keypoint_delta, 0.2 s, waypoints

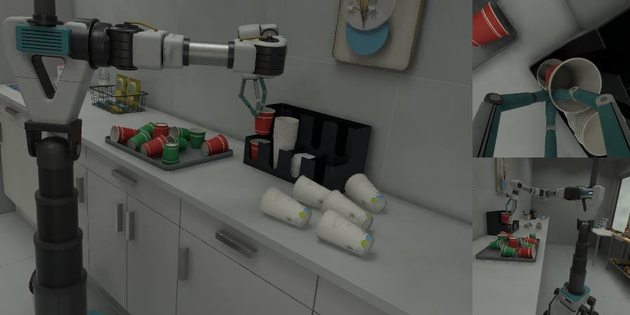R 107 373 1696, 19 97 17, 94 -13 -32, 0, tips 0 -6 199, 6 4 199, -6 3 199. Base. Camera 1486, 2 31 95, 100 -8 0

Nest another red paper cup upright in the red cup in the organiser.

R501546500501500499492501502t500502500i496498499m502500498 B500499500
